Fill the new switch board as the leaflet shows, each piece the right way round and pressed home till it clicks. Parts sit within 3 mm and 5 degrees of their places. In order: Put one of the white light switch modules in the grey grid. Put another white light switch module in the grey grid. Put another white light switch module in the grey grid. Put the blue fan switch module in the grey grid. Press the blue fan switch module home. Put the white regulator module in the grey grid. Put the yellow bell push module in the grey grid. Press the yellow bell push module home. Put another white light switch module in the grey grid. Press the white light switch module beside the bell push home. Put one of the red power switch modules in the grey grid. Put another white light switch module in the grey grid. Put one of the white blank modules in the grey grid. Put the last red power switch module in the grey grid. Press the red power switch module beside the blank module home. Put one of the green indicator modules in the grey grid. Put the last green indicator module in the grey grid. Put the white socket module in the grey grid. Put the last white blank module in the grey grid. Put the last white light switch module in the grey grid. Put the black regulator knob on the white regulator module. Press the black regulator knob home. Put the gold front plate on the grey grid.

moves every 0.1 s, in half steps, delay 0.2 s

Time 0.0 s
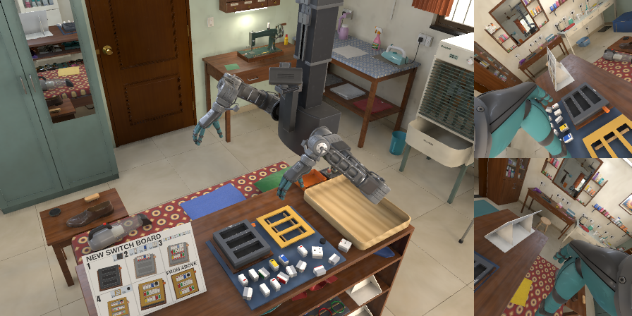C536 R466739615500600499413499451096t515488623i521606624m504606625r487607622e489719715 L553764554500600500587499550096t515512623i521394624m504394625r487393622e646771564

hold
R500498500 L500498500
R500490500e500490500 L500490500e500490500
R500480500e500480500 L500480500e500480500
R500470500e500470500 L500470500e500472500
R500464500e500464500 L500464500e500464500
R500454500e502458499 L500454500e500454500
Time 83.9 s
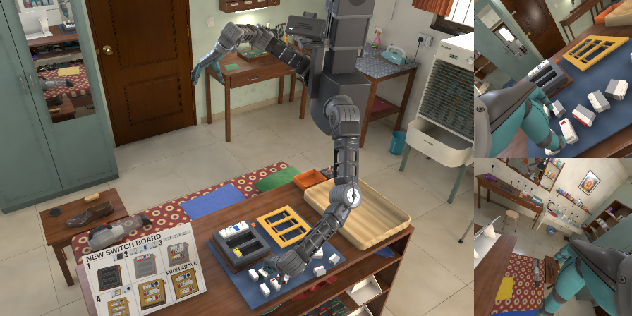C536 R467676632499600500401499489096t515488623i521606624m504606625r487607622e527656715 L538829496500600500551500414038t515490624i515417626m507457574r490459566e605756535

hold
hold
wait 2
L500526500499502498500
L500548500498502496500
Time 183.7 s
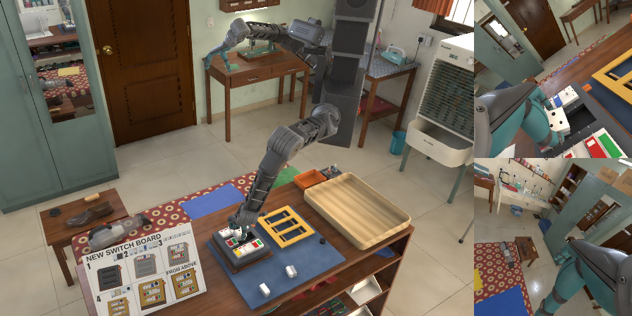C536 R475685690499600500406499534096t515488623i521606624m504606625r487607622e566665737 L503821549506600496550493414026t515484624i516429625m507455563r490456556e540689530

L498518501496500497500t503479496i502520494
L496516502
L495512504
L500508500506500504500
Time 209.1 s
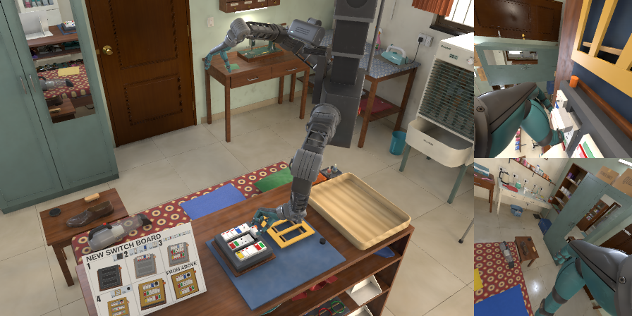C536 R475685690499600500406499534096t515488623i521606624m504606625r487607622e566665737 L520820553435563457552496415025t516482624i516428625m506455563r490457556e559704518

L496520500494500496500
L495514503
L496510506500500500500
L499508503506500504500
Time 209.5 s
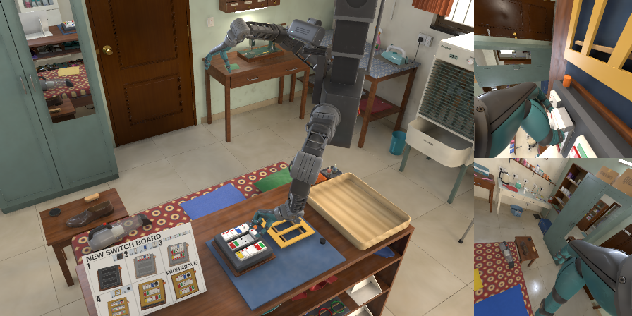C536 R475685690499600500406499534096t515488623i521606624m504606625r487607622e566665737 L519824553437563454552490415025t517482624i516428625m506455562r489457556e559707517

L503510496512500507500
L505512496514498507500
L505512497512498506500
L504510498508500503500
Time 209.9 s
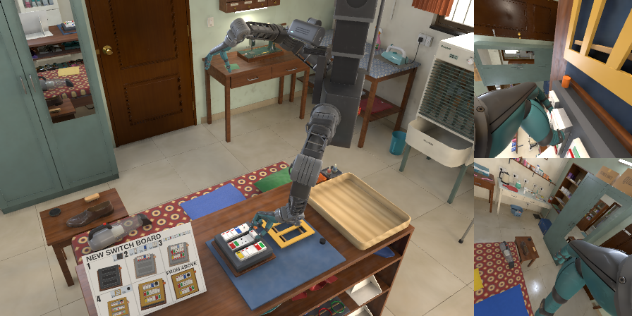C536 R475686689499600500406499534096t515488623i521606624m504606625r487607622e566665737 L519826553435563457553496415026t516482625i516428625m506455562r489457556e559709517

hold
hold
hold
L503508501t504468491i503529491m500500501
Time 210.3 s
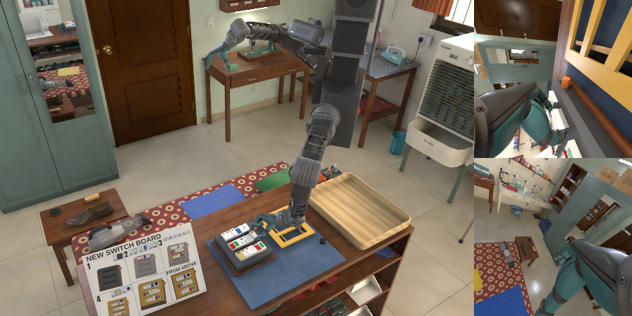C536 R475686690499600500406499534096t515488623i521606624m504606625r487607622e566665737 L519827553434564460553501415026t515482625i515428625m506455562r489457556e559712517

L503516501t505462487i505535486
L505522502503500501500t505460486i506537486
L505524502t506460486
L505524502502498499500i506537485
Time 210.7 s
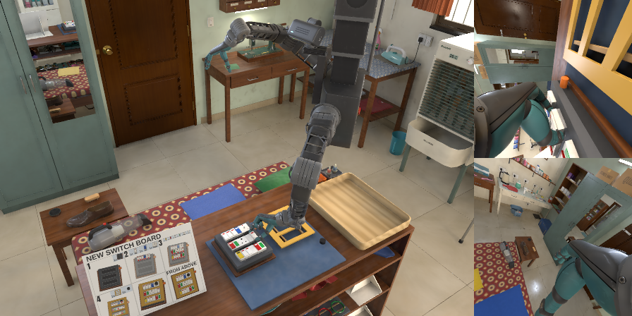C536 R475685689499600500406499534096t515488623i521606624m504606625r487607622e566665737 L519829553434563460553501415025t514482624i514428625m506455563r489457556e559713517

L505520502
L505518502501500497500t506462487i505539484m500500499
hold
L503508501498502496500
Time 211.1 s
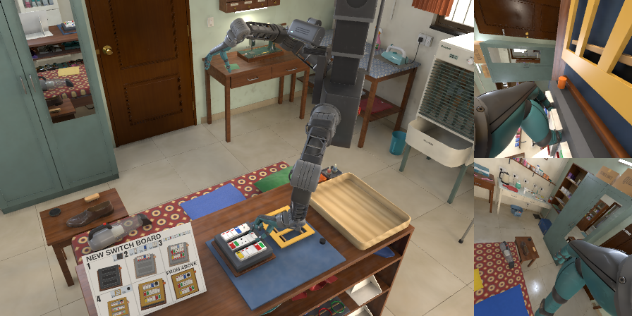C536 R475686689499600500406499534096t515488623i521606624m504606625r487607622e566665737 L519830553433563460554503416024t511480624i514428625m506455563r489457556e559716517

L500500500496502495500
hold
L501504502
hold
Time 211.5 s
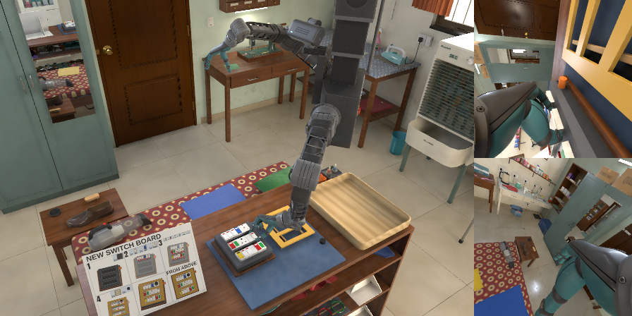C536 R475686690499600500406499534096t515488623i521606624m504606625r487607622e566665737 L519830553434563460553502415024t514481624i517428626m506455562r489457556e559714517

hold
L501504502t501480496i501521495
L501502502t499500500i500500501
Lt500502500i500498500
L500496500t500503500i501496500
L503478501
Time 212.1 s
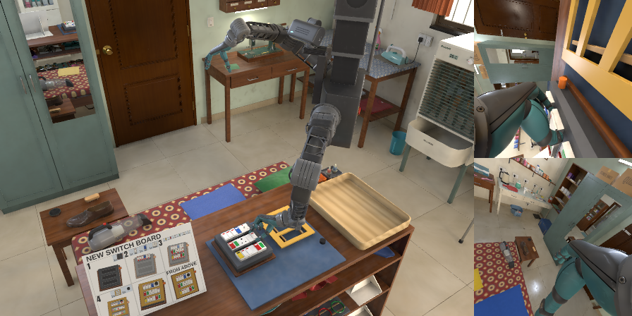C536 R475686690499600500406499534096t515488623i521606624m504606625r487607622e566665737 L519829553434563460553501415028t513483625i516426626m506455562r489457556e559714517

L513462500501502497500t500501500
L551466500506506488500i500500499m500501502r500501502
L591484501510512480500t501499500m500501506r500501505
L614498503514516473500i499501500m500500507r500501505
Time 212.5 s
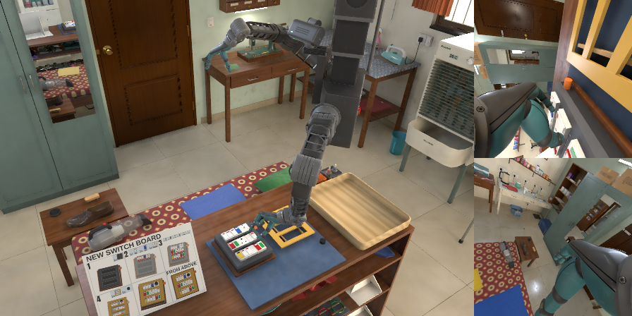C536 R475685690499600500406499534096t515488623i521606624m504606625r487607622e566665737 L521824553435565461552501415031t514485624i516423626m506455562r489457556e559710517

L619504503516520468500t501498500i499500500m500500506r501501505
L619506503518522463500m500500506r501501504
L619510503518522458500r500502504
L617514504515524457500r500501503
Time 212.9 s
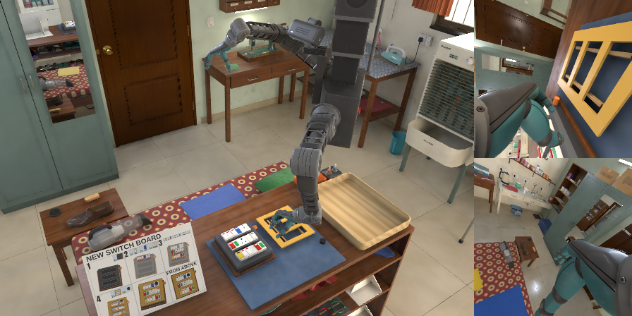C536 R475685690499600500406499534096t515488623i521606624m504606625r487607622e566665737 L546824555446581476541500409028t514484624i515424625m506456570r490459562e558701518

L617516504513524456500m500500501
L616520503510522455500
L614524503509522458500
L609528506507520463500
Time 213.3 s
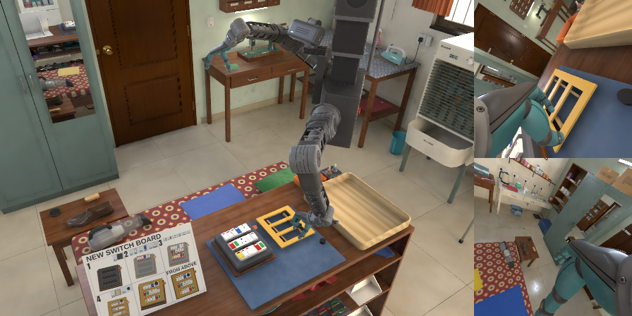C536 R475685690499600500406499534096t515488623i521606624m504606625r487607622e566665737 L572827556471595492526500403028t515483624i515424625m506456574r490460566e557699519

L600530506505516469500
L578528505504510476500
L555522503501506484500
L527512501
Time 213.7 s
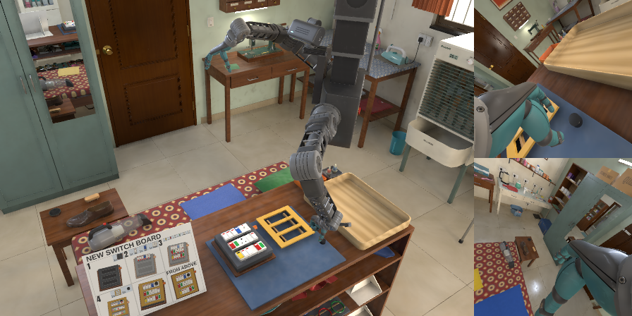C536 R475685690499600500406499534096t515488623i521606624m504606625r487607622e566665737 L595833557495600499513500401028t515483624i515424625m506456574r490460566e558705518

L509504500501502497500
L500500500
hold
hold
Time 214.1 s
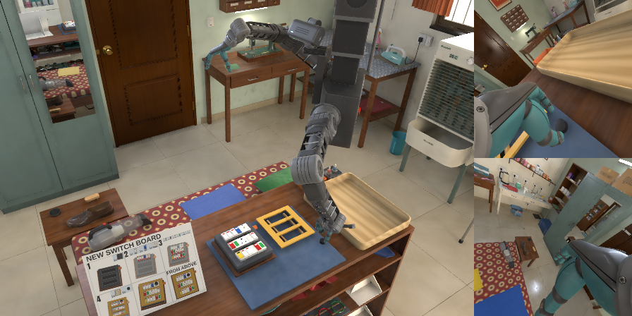C536 R475685690499600500406499534096t515488623i521606624m504606625r487607622e566665737 L600835558500600500511500401028t515483624i515424625m506456574r490460566e560709517

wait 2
L496524502
L493546503
L495544503
L498530501
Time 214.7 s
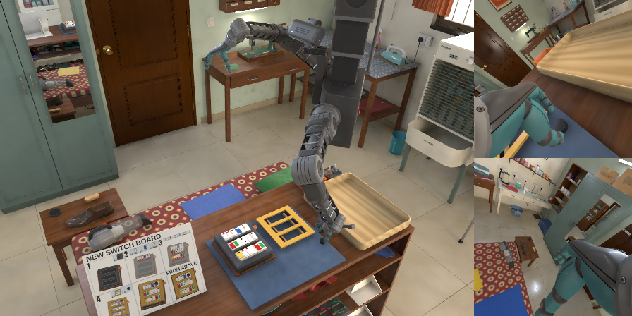C536 R475685690499600500406499534096t515488623i521606624m504606625r487607622e566665737 L600836558500600500511500401028t515483624i515424625m506456574r490460566e560710517

L499518498
L498516501
Lt501500500
Lt501495500i500504500
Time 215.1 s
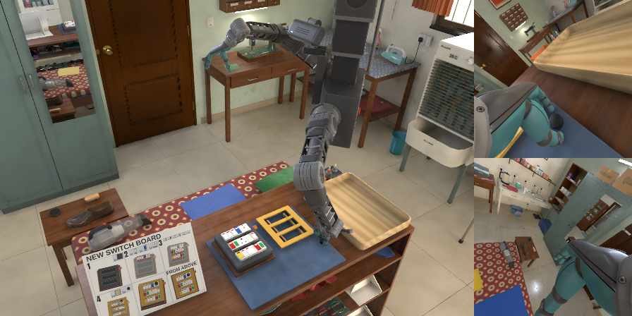C536 R475685689499600500406499534096t515488623i521606624m504606625r487607622e566665737 L599842558500600500511500401028t514482624i515423625m506456574r490460566e562715516

Lt502489499i501510499m500500498r500500497
Lt502482497i502516497m500500497
Li502517497m500500497r500500497
Lt502487498i501509499m500500497r500500497
Lt500506502i498486503m500500502r500500503
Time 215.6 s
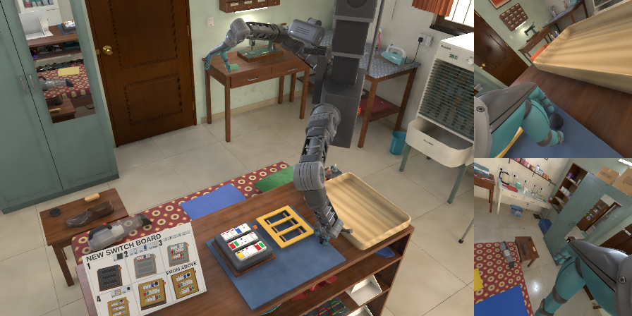C536 R475686689499600500406499534096t515488623i521606624m504606625r487607622e566665737 L599842557500600500511500401022t514480624i516430624m506456572r490460564e562715516

L497506512t501508502i498483503m500501503
L498492510t501508501i498481502
L500476504i498483501m500500502
L503458501t500501500i499495500
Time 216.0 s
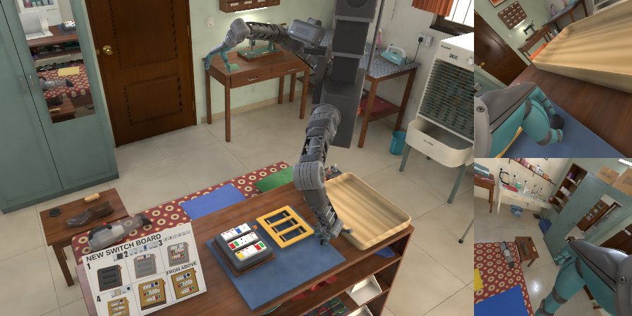C536 R475686689499600500406499534096t515488623i521606624m504606625r487607622e566665737 L599842557501600499511499401020t515480624i516432624m507457572r490460565e562715516

L502460499500500500500t500498500i500504500
L500478500i501507500
hold
hold
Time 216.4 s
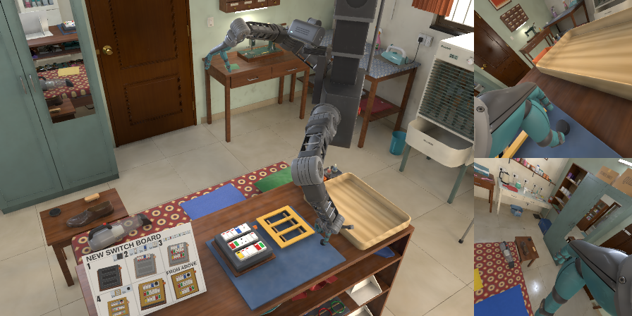C536 R475685690499600500406499534096t515488623i521606624m504606625r487607622e566665737 L599836558500600500511500401031t515484625i514419626m507457574r490460566e560709517

hold
hold
L500484500500492500500
L500472500500480500500
L500484500500462500500
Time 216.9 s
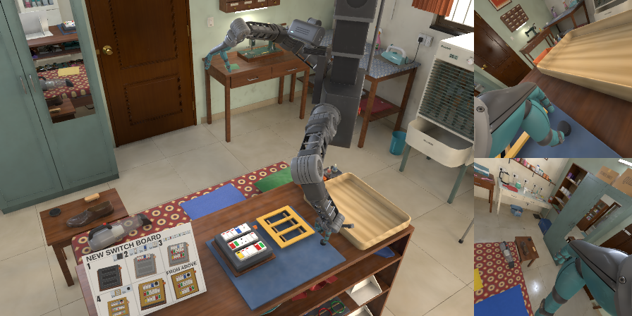C536 R475685690499600500406499534096t515488623i521606624m504606625r487607622e566665737 L599835558500600500511500401027t515483625i515424625m507457574r490460566e559709517

L501510502500446500500
L503520501500448500500
L502518499501462502500
L499510498501480502500
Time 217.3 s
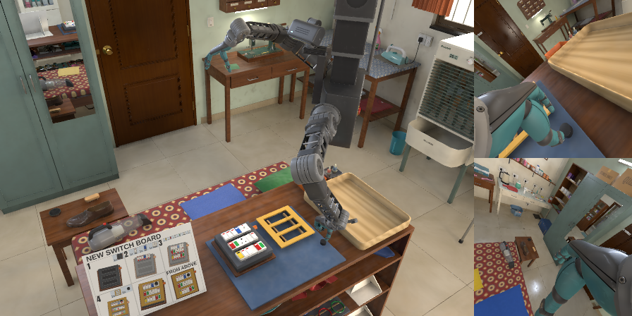C536 R475685690499600500406499534096t515488623i521606624m504606625r487607622e566665737 L599833558500600500541500409027t515483625i515424625m507457574r490460566e561712516

L500504500
hold
hold
hold
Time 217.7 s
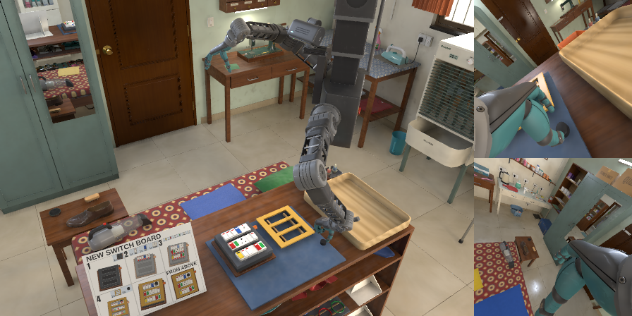C536 R475685690499600500406499534096t515488623i521606624m504606625r487607622e566665737 L599835558500600500552500415027t515483625i515424625m507457574r490460566e562714516

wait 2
L505500491497500499500
L508502483496498497500
L507514486496498497500
L502528495
L501532502
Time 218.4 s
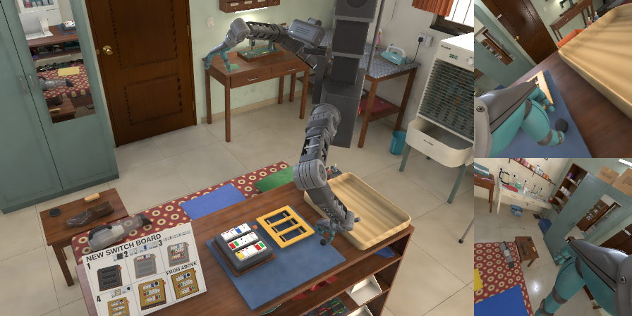C536 R475685690499600500406499534096t515488623i521606624m504606625r487607622e566665737 L600835556501600498553498415027t515483625i515424625m507457574r490460566e562714516

L500526500
L500518500
L498510501
L498504501
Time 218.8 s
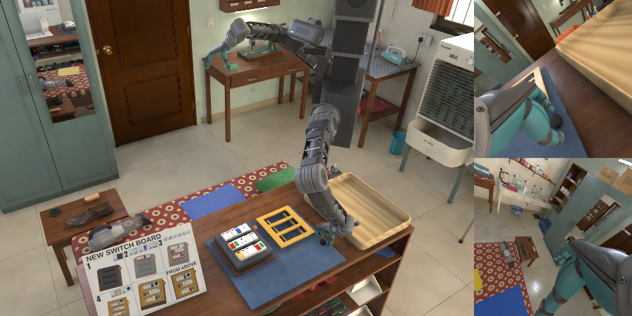C536 R475685690499600500406499534096t515488623i521606624m504606625r487607622e566665737 L601841556501600498553498415027t515483625i515424625m507457574r490460566e564719516

hold
hold
L500502500t500489500i500512500
hold
Lt500489500i501513500
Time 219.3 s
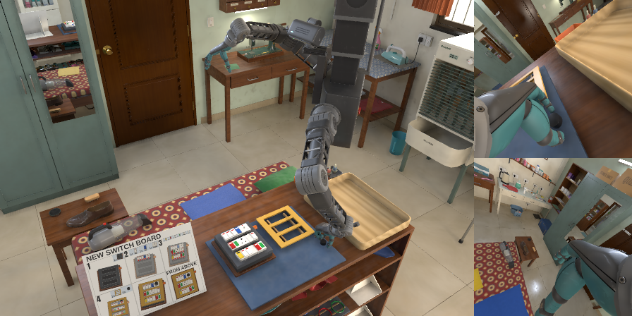C536 R475685690499600500406499534096t515488623i521606624m504606625r487607622e566665737 L601842556501600498553498415027t515483625i515424625m507457574r490460566e565719516

L501504497t500496500
Lt500496499i501507498
Lt501486495i502517494m500500498r500500498
Lt502476491i504526490m500500497r500500497
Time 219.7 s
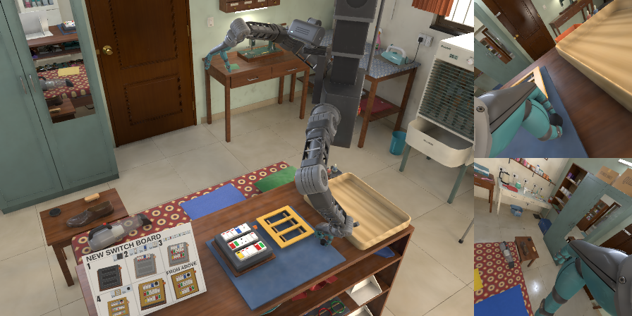C536 R475685690499600500406499534096t515488623i521606624m504606625r487607622e566665737 L600842556501600499553498415013t515473625i515433626m507457574r490460566e565719516

Lt503472489i505527489m500500497r500500497
Lt503473490m500500497r500500497
Lm500500497r500500497
Lm500500497r500500497
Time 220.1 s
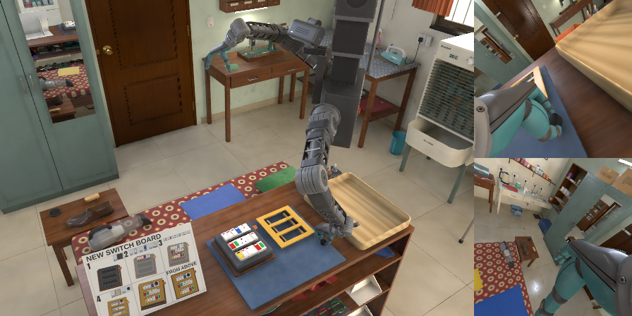C536 R475686690499600500406499534096t515488623i521606624m504606625r487607622e566665737 L600842556501600498553498415010t515471624i515436625m507457572r490460563e565720516

Lm500500497r500500497
hold
Lm500500497r500499497
L499488498
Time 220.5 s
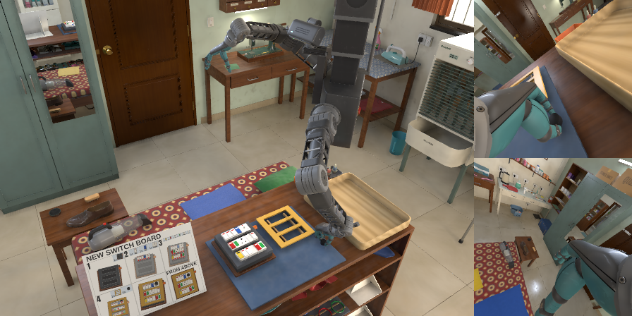C536 R475685690499600500406499534096t515488623i521606624m504606625r487607622e566665737 L600842556501600498553498415010t515471624i515436625m507456568r490460560e565720516

L493462499m500500497
L466440503m500499498r500499499
L423432505
L388436511
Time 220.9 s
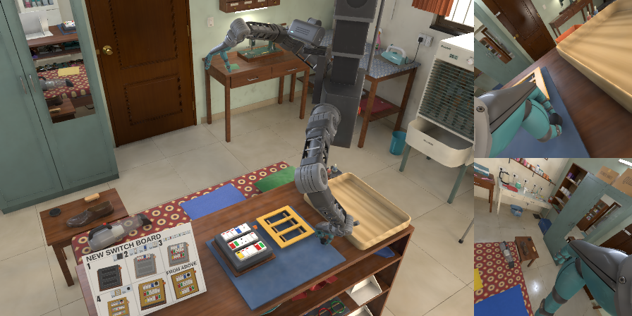C536 R475686690499600500406499534096t515488623i521606624m504606625r487607622e566665737 L599837556501600498553497415010t515471624i515436625m507456564r490459557e561712516

L371446512503500501500
L366458512
L364466511
L362472512
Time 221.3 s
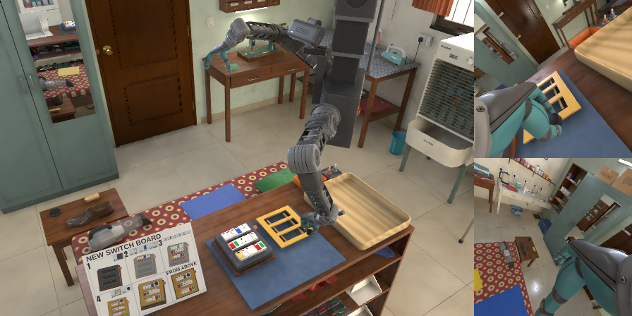C536 R475685690499600500406499534096t515488623i521606624m504606625r487607622e566665737 L575824558501600498553498415010t515471624i515436625m507455563r490458556e554692521

L362478512501502502500
L360484513
L359488511501500502500
L360494513
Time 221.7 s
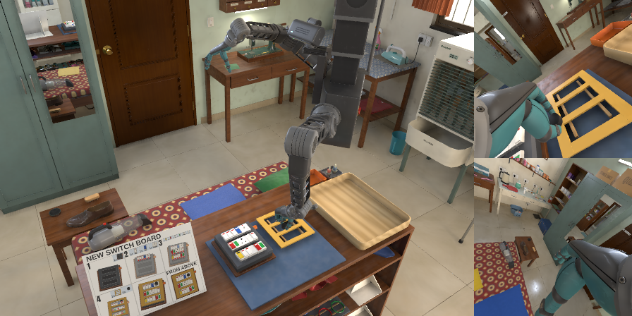C536 R475685690499600500406499534096t515488623i521606624m504606625r487607622e566665737 L550820560501600499552499415010t515471624i515436625m507455563r490458556e553684524

L366500510503498501500
L383506511
L413510508501500502500
L447510505
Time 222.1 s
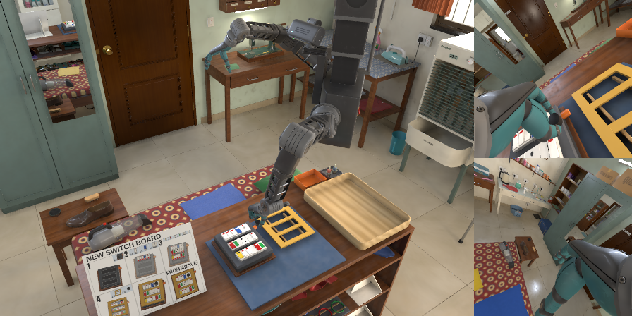C536 R475685690499600500406499534096t515488623i521606624m504606625r487607622e566665737 L517819563501600500552500414010t515471624i515436625m507455563r490458556e546686527

L477506502
hold
hold
hold
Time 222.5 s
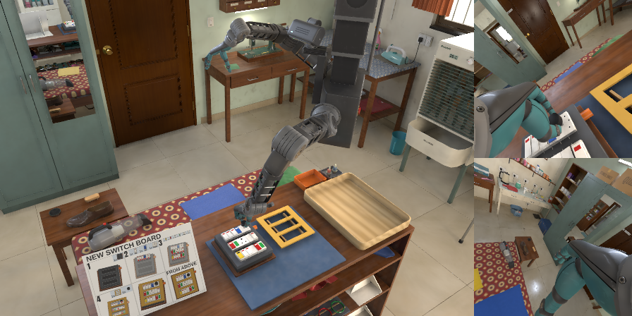C536 R475685690499600500406499534096t515488623i521606624m504606625r487607622e566665737 L508821564500600500551500414010t515471624i515436625m507455563r490458556e544688528

hold
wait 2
L504506503499500498500
L504512505498500496500
L502514504
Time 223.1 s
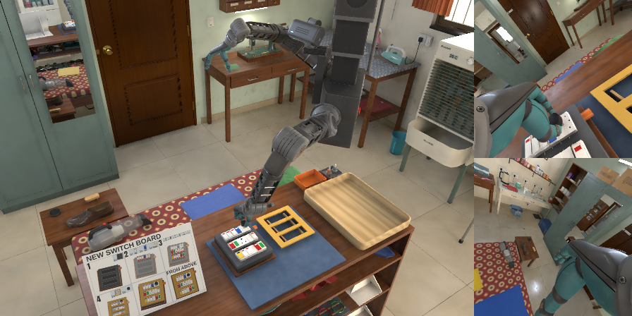C536 R475685690499600500406499534096t515488623i521606624m504606625r487607622e566665737 L508821564500600500552500414010t515471624i515436625m507455563r490458556e544689528

L500512500
L500510500
L502510499
L500510500
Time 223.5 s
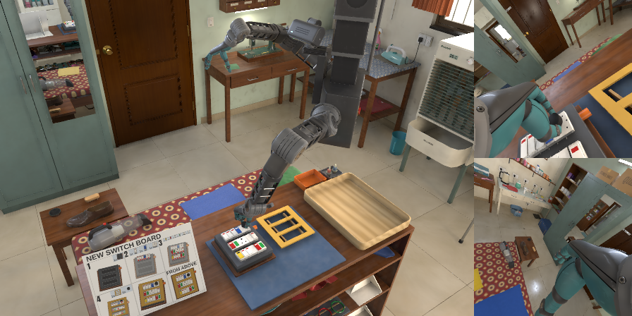C536 R475685690499600500406499534096t515488623i521606624m504606625r487607622e566665737 L508823565501600499551498414010t515471624i515436625m507455563r490458556e544691527

L500508500t504474490m500499499r500499500
L500506500
L500502500
hold
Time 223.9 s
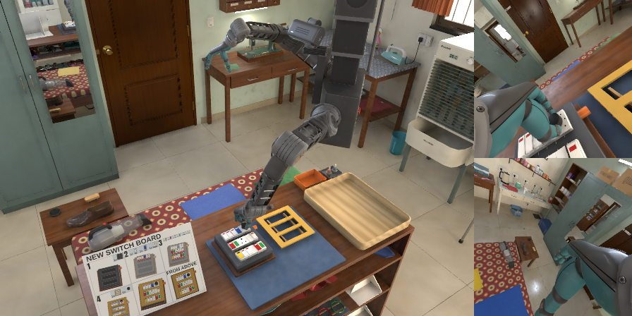C536 R475685690499600500406499534096t515488623i521606624m504606625r487607622e566665737 L508825564502600499551498414010t515471624i515436625m507455563r490458556e544693527

hold
L500502500t502486496i502514496
Lt499500500i500501500
Lt500502500i500498500
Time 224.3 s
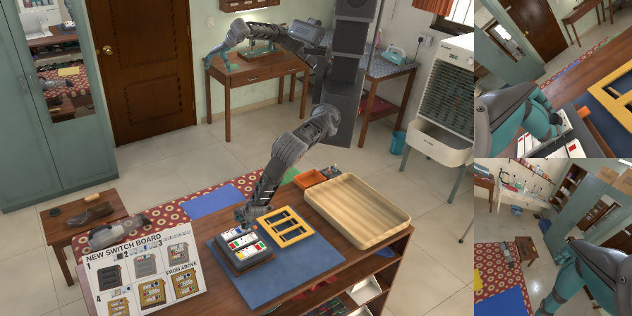C536 R475685690499600500406499534096t515488623i521606624m504606625r487607622e566665737 L508826564501600499551498414011t516471624i515436625m507455562r490457556e544693526

L501498502t500504500i500496500
L501488502t500507500i500493500m500501503r500501502
L500478500t500507500i500493500m500502507r500502506
L503474492t500504500i500497500m500502507r500503507
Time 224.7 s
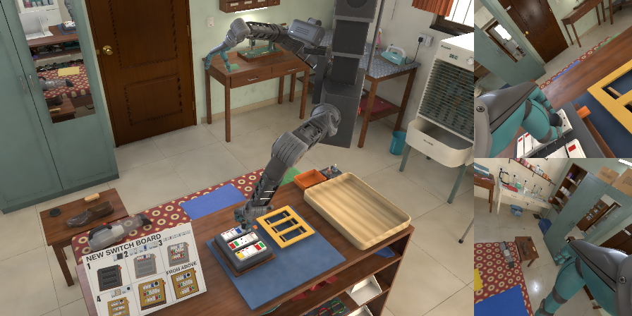C536 R475686690499600500406499534096t515488623i521606624m504606625r487607622e566665737 L509825565502600499551498414018t515476624i515431625m507455563r490457556e544693527

L508476485t500501500m499501507r500501506e493468514
L515488475m499500505r500500504
L517502470
L514512478
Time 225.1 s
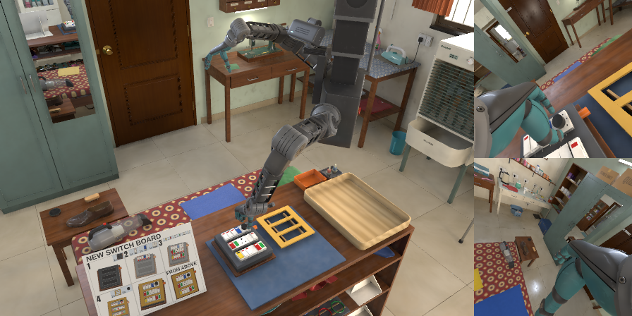C536 R475685690499600500406499534096t515488623i521606624m504606625r487607622e566665737 L510820562501600499551499414023t515480624i515427625m506457571r490460564e543688528

L505514491m500500501
L502518499r500501501
L504522498499500498500
L507524497i499498500
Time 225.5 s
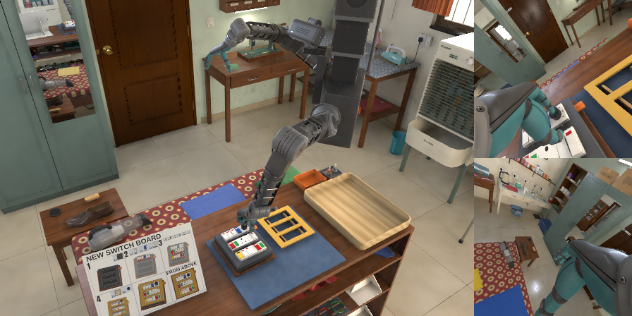C536 R475685690499600500406499534096t515488623i521606624m504606625r487607622e566665737 L511822559501600500551499414022t515480624i516429625m506457574r490459565e544688528

L506524495
L508524494i499497501
Li499496502
Li499495502
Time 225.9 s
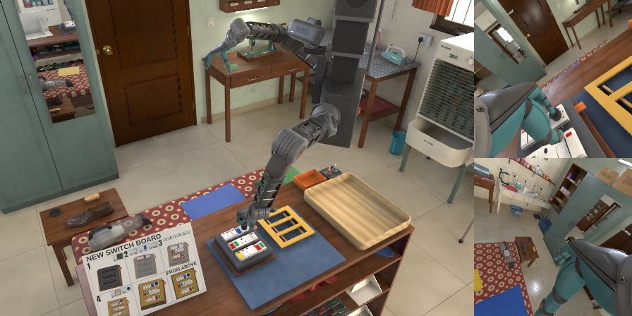C536 R475685689499600500406499534096t515488623i521606624m504606625r487607622e566665737 L511823560501600502551501414021t515480624i516430624m506457574r490460566e544690527

Li498495503
Li498494503
hold
L508522494t500506500i498486501
L506510495t500507500i498483501
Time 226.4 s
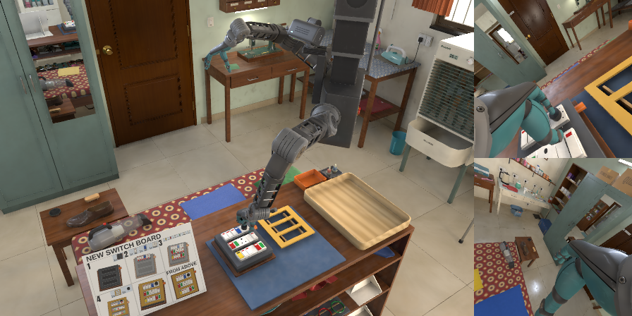C536 R475686689499600500406499534096t515488623i521606624m504606625r487607622e566665737 L511823559501600502551502414021t515480624i515430625m506457574r490460566e544690527

L503496496i498482500
L499484503i499483500
L497472504i500496499
L499462498i501506500
